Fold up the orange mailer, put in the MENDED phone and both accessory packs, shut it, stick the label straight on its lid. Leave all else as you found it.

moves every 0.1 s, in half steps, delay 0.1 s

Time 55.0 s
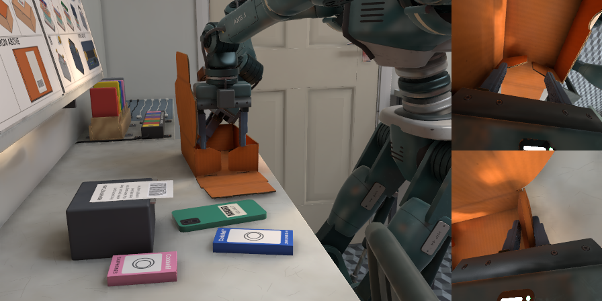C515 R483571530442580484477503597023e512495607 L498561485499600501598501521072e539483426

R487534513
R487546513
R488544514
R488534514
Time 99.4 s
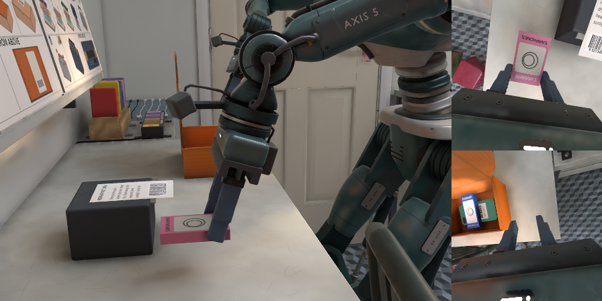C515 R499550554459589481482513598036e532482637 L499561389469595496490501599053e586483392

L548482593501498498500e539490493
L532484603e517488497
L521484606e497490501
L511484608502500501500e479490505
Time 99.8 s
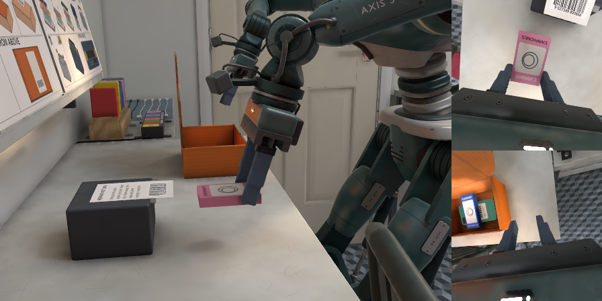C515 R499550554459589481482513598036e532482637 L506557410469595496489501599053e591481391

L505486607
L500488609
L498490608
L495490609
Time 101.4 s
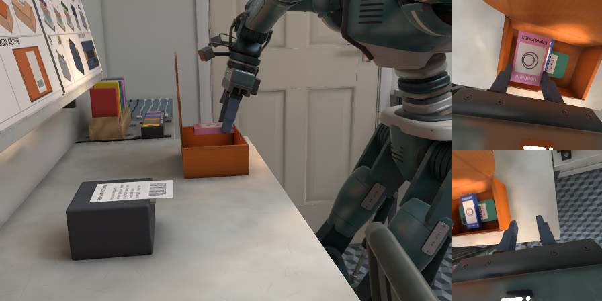C515 R499550554458589481482513598036e532482637 L497556500469595496488501599053e535479434

L485566526e482534536
L490560506
L497542501500500500515
L500518500
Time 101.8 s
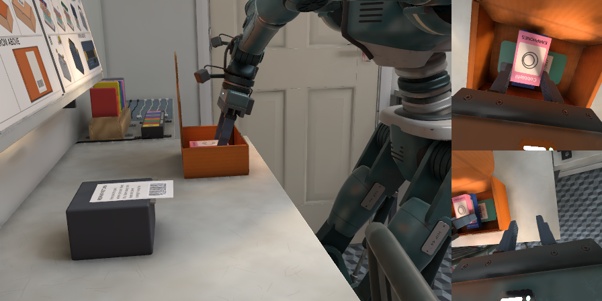C515 R499550554459589481482513598036e532482637 L495568503469595496488500599055e532485440

hold
hold
hold
hold
R511504463506504505500 L503462499
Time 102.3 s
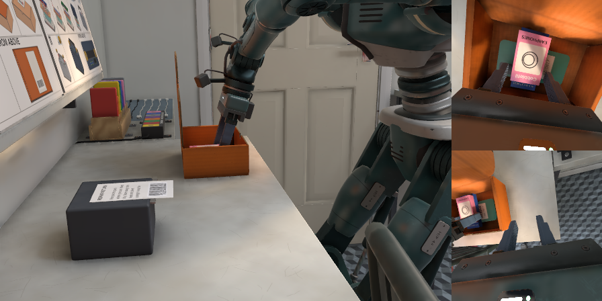C515 R499550554459589481482513598036e532482637 L495568503469595496488500599068e532486440

R520508427513508509500 L504428500502500501472
R526508410515508510500 L505422494506494496500
R522512419513506511500 L506440487511486492500e514470471
R507524445510504507500 L507454486515480487500e518480464
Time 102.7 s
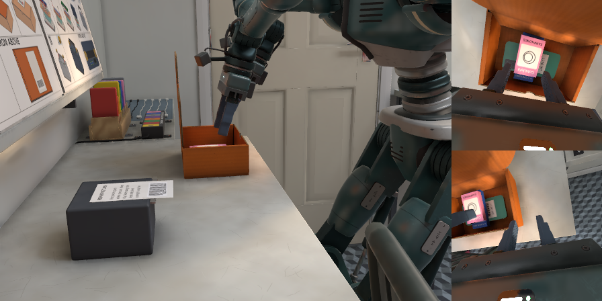C515 R504552540453588490486503599036e518483620 L496555502471596498485497599054e534480437

R488536470 L509464482520476483500e520488463
R477544488 L506470479520474481500e523498458
R475548497500500500500 L506470479522474482500e525500459
R472548497 L508470479522472482500e525502459
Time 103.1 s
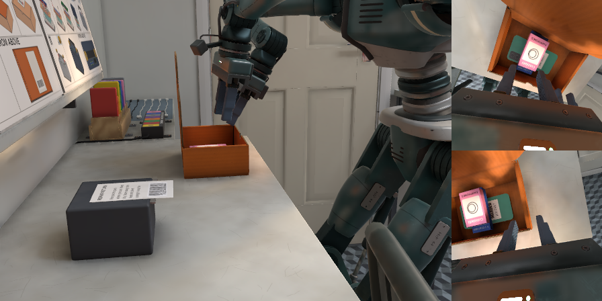C515 R501560534451587494488500599036e512488607 L498547498482598508467487593040e538477429

R474546498500500500464 L508470479522472482500
R484526501 L506470479521474484500
R496510500 L506472479520474483500
L508468479520474481500
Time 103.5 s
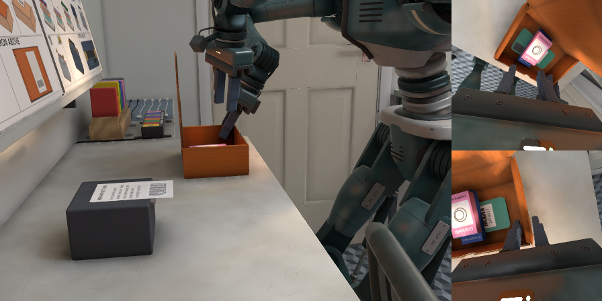C515 R497567533450587494488500599013e512492606 L500540493492597523444477580040e545478418

L508468479522474482500
R500500500 L507470477522474482500
L507472477522474482500
L505472480521474484500
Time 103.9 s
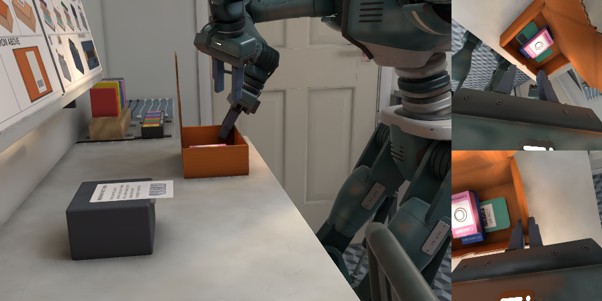C515 R497567533450587494488500599009e512492606 L501534489498593536429474565040e550479413

L501470480521472484500
L494470481522472482500
L487472482520474481500
L478474485520474481500
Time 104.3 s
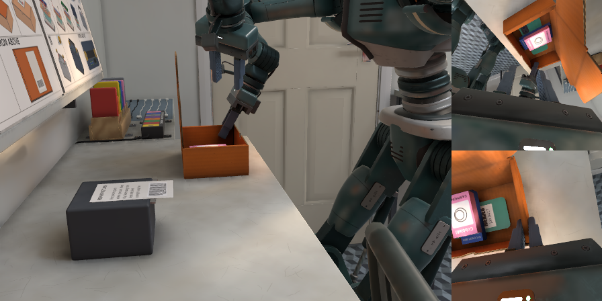C515 R497567533450587494488500599009e512492606 L500527485501585552413475542040e557482407

L473474487521474484500
L466474488521474484500
L459474489522474482500e499502502
L455474491522474482500
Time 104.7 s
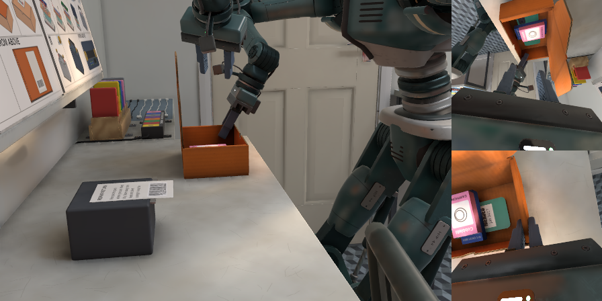C515 R497567533450587494488500599009e512493606 L493521482500575566404482521040e557483406

L455474491521472484500
L455476491521472484500
L455476491521474484500
L458480495519476485500
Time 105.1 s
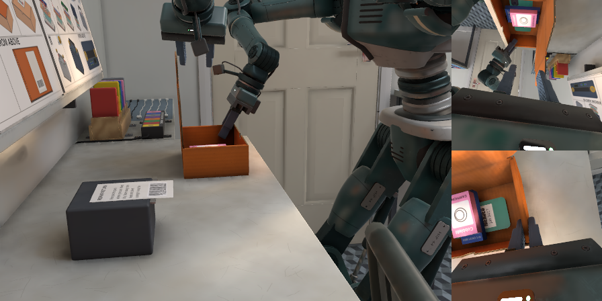C515 R497567533450587494488500599009e512493606 L485516480496565575400491502040e556484407

L462488504518478487500
L473506522511486492500
L482526540504494497500
L486536551
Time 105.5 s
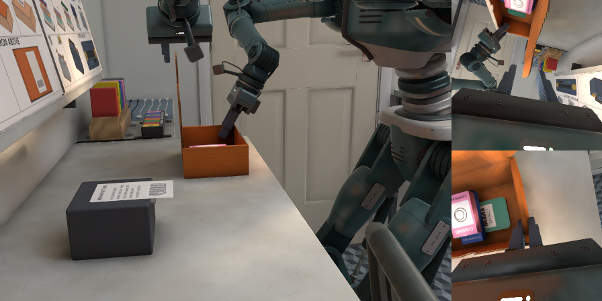C515 R497567533450587494488500599009e512493606 L478517484491558581401500488040e552488410

L489536550
L493524532500500500500
hold
hold
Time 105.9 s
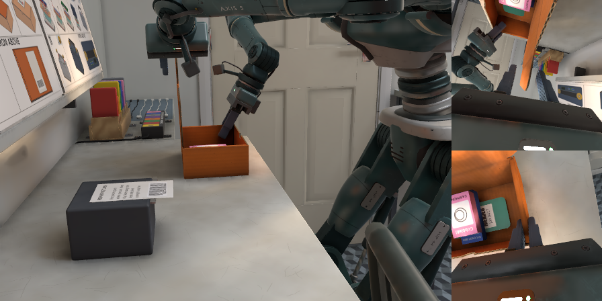C515 R497567533450587494488500599009e512493606 L476522491491558581401500488040e549490414

L501500498500500500460
L500500500
hold
hold
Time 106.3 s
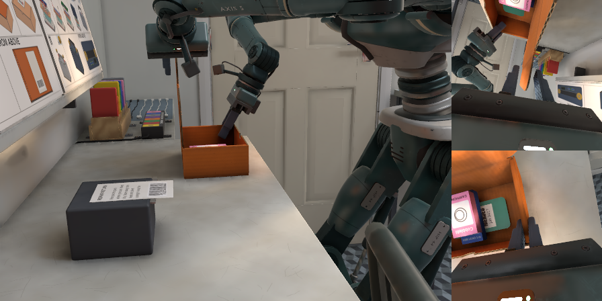C515 R497567533450587494488500599009e512493606 L476522491491558581401500488020e549490414

hold
hold
hold
hold
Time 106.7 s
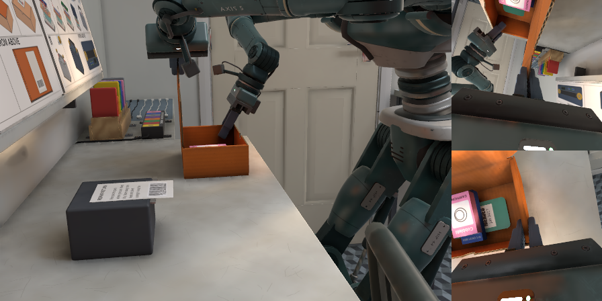C515 R497567533450587494488500599009e512493606 L476522491491558581401500489002e549490414

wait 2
L504500502498500517500e513496487
L506500501497500532500
L509502500497500538500
L506502501496498540500
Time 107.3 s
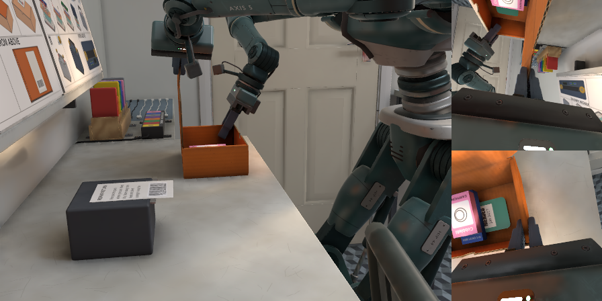C515 R497567533450587494488500599009e512492606 L477522491482557580402485489002e551490411

L504504500496498540500
L504504500496500540500
L503504499496500540500e529506478
L503506499496498540500
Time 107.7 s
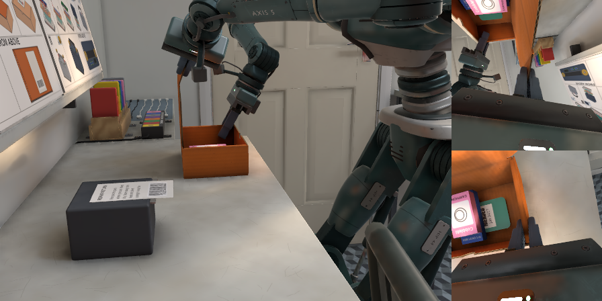C515 R497567533450587494488500599009e512492606 L478522491467553578410458490002e558492406

L503506499496498540500
L503508499496500540500
L503508499496500540500
L502508501496500540500
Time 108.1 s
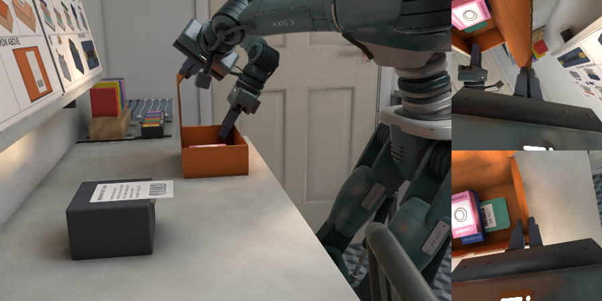C515 R497567533450587494488500599009e512492606 L479523491452543577426433492002e563494402

L502510501496500540500
L502510501497500538500
L502510501497500538500
L500512500497500538500
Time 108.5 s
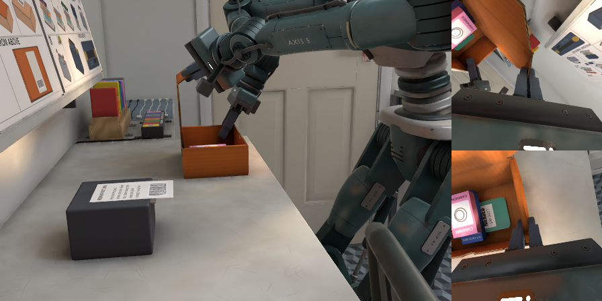C515 R497567533450587494488500599009e512493606 L480525492441529575451413495002e569500400

L500512500497500538500
L499512502497500538500
L498512504497500538500
L496514503497500538500
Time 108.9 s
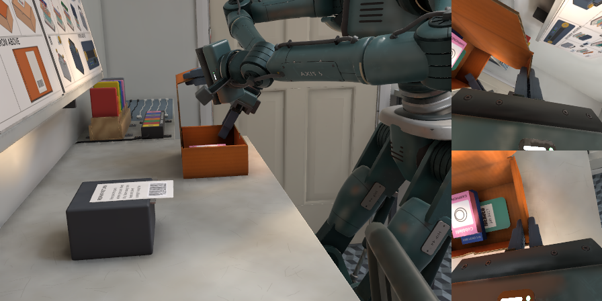C515 R497567533450587494489500599009e512493606 L480526492435515575475403497002e573511402

L495514502495498538500
L496514500495498538500
L496514500497498538500
L496514500496498536500
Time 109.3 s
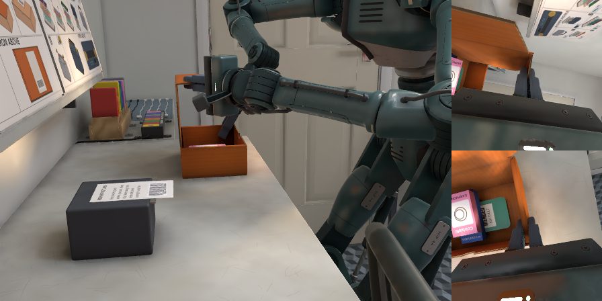C515 R497567533450587495489500599009e512492606 L480528492434498575503400501002e581534412

L496512500497496523500
hold
hold
hold
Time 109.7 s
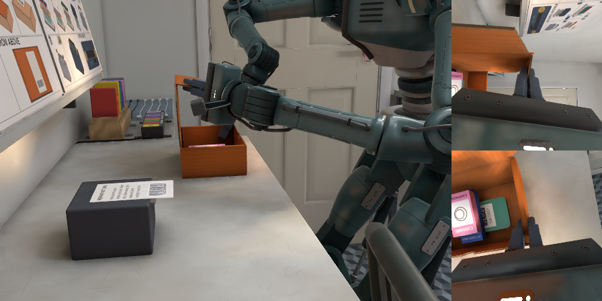C515 R497567533450587494489500599009e512492606 L480529491434490575518402502002e585546423

L502502501502498483518
L504498502503500466500
L505494503504500460500
L506494501504500460514e460386422
